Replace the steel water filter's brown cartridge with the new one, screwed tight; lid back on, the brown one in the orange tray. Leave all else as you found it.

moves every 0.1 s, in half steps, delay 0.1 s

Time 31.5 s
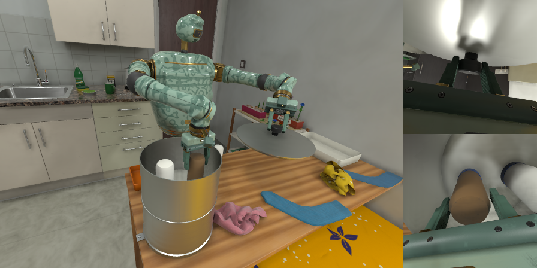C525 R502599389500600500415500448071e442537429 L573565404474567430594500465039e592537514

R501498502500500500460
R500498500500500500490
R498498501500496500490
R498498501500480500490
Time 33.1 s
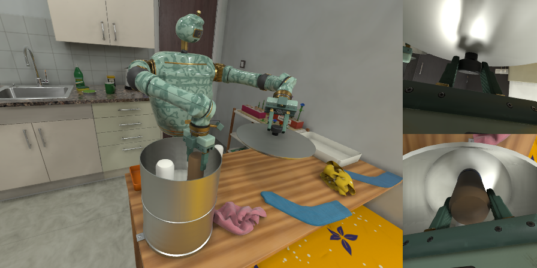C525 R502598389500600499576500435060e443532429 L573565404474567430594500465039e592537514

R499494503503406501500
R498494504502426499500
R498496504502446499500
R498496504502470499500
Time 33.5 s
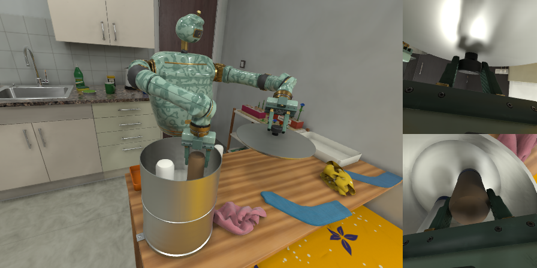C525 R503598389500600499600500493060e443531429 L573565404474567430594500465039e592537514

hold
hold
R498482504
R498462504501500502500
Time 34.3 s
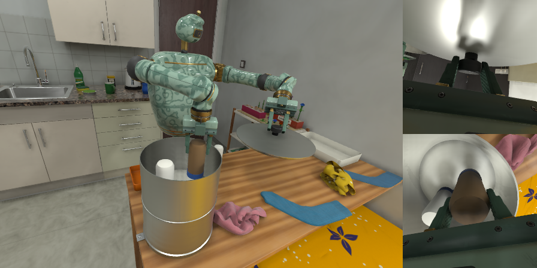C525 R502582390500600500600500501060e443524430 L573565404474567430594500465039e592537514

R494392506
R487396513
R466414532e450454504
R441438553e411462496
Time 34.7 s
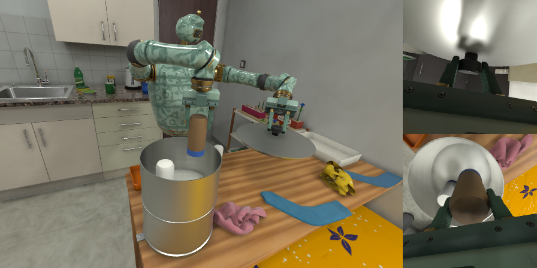C525 R500559392500600500600500501060e443511433 L573565404474567430594500465039e592537514

R425466565e391474497
R419488574e388486501
R419496577e393494508
R419496577
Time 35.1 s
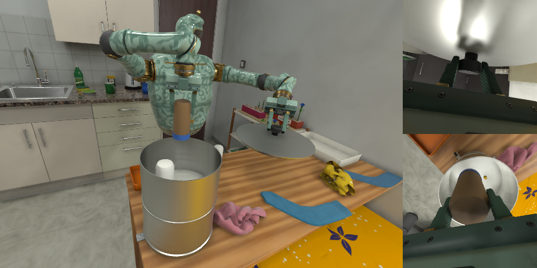C525 R482553408500600499600500501060e415505433 L572565404474567430594500465039e592537514

R420498576
R420504576
R423520572
R428540568
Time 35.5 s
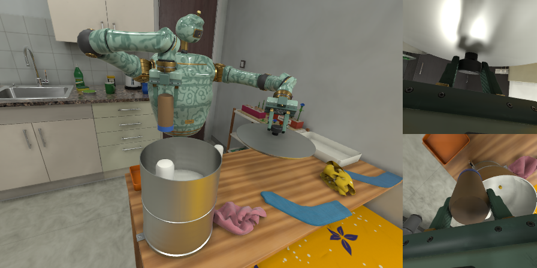C525 R465556424500600499600500501060e394507437 L573565404474567430594500465039e592537514

R442562557
R455582544
R464594536
R469596532
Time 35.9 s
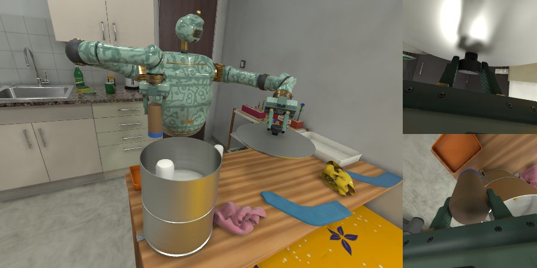C525 R454573434500600499600500501060e382518440 L573565404474567430594500465039e592537514

R469594530
R469594530502500499500
R470596531
R470594531
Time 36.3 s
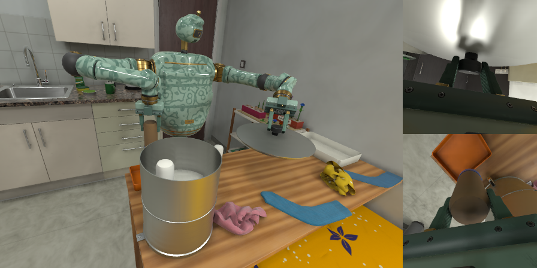C525 R448596440500600500600500501060e377528442 L572565404474567430594500465039e592537514

R469594530
R471594529e488534508
R474590526e499532503
R478582521e500528500
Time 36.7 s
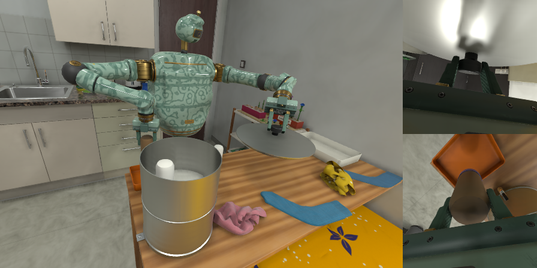C525 R442615445500600500600500501060e374535443 L572565404474567430594500465039e592537514

R484560515e504522499
R492536510e505512497
R496514505
hold
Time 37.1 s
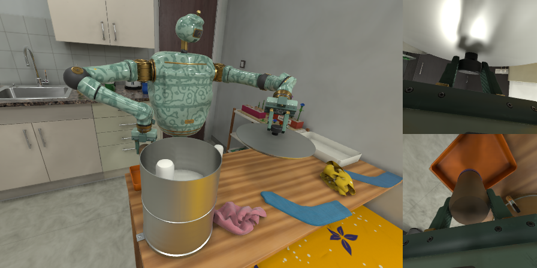C525 R439628447500600500600500501060e375540443 L573565404474567430594500465039e592537514

R501496502
hold
R500500500
R498510501
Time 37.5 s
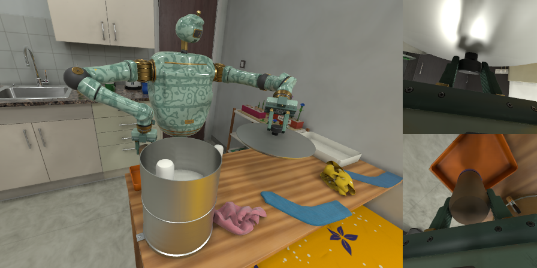C525 R439628447500600500600500501060e375540443 L573565404474567430594500465039e592537514

R499526503
R499546503
R498560501
R498548501
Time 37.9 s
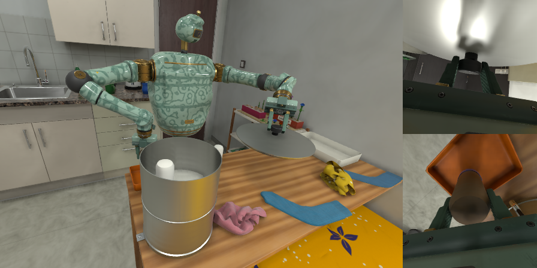C525 R439636447500600500600500501060e377543442 L573565404474567430594500465039e592537514

R499530503
R499518503
R499510503
R500504500
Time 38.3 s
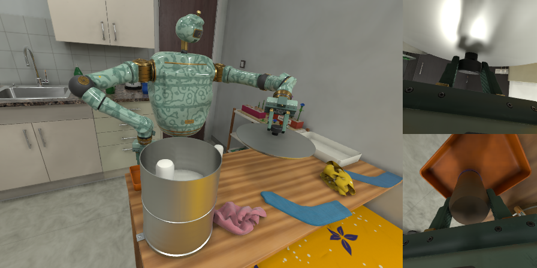C525 R439643448500600500600500501060e380547440 L573565404474567430594500465039e592537514

hold
hold
R499496503
hold
R498500501
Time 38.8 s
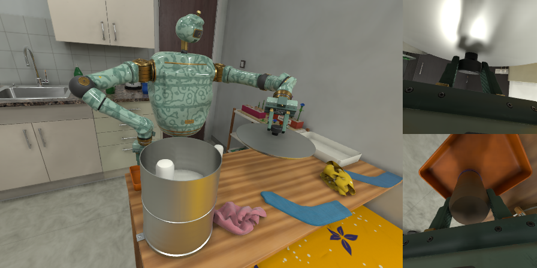C525 R439644447500600500600500501060e381548440 L573565404474567430594500465039e592537514

R500502500
hold
hold
R499502503500500500532
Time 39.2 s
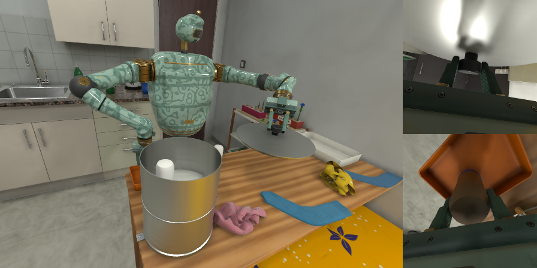C525 R439644447500600500600500501060e381548440 L572565404474567430594500465039e592537514

hold
hold
hold
R500496500
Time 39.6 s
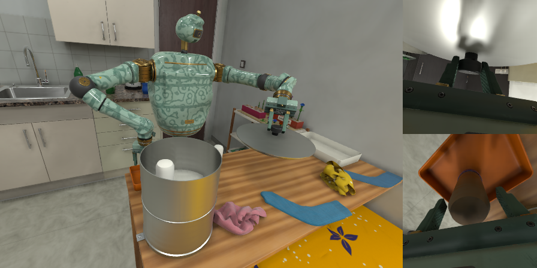C525 R439644447500600500600500501092e381548440 L573565404474567430594500465039e592537514

R500484500
R500466500
R501438502
R510416505
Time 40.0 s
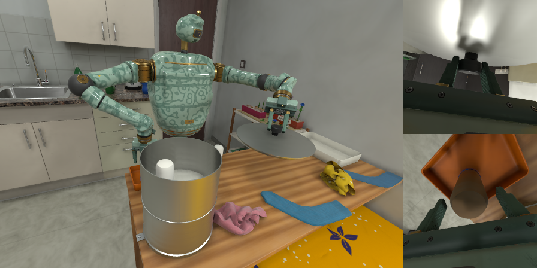C525 R439639447500600500600500501092e379546441 L573565404474567430594500465039e592537514

R542424513
R574444521
R596472526
R605492530e618508447
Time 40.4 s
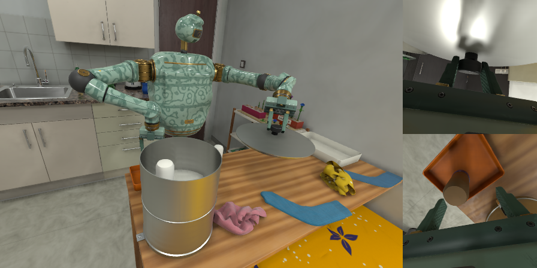C525 R454624451500600500600500501092e390542434 L572565404474567430594500465039e592537514

R606498531
R606498534
R605500537
R604500540
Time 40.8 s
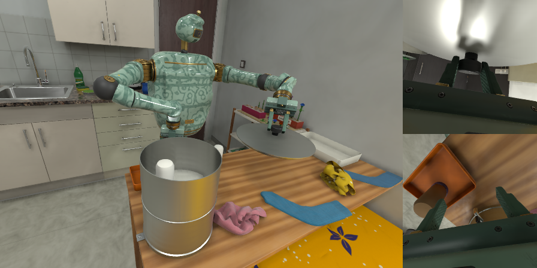C525 R477624458499600500600501501092e417545427 L572565404474567430594500465039e592537514

R602500543
R600500547
R599500553
R595502558
